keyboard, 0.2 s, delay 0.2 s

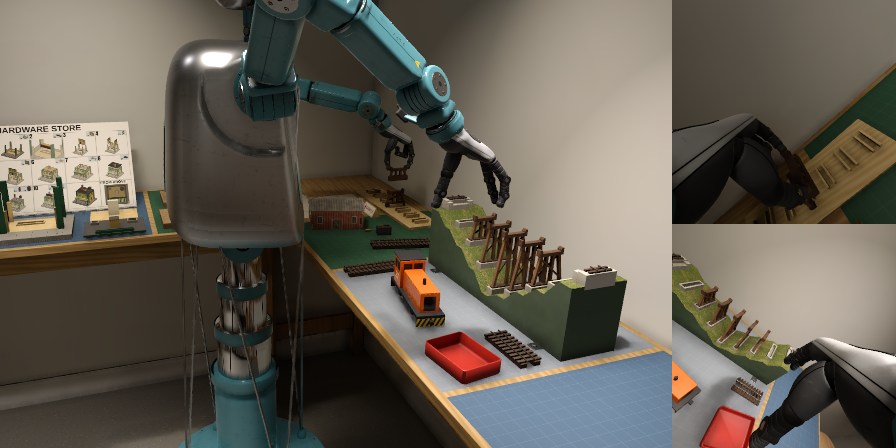R 241 301 1035, 0 100 0, 97 0 24, 96, tips 15 -12 123, 21 106 124, 4 106 125. L 212 441 1909, 0 100 0, -94 0 -35, 37, tips 15 -10 124, 15 -79 125, 6 -43 64. Base. Camera 608, 1 32 95, 100 -2 0

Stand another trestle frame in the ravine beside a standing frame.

L> d11 r13 s43 x15
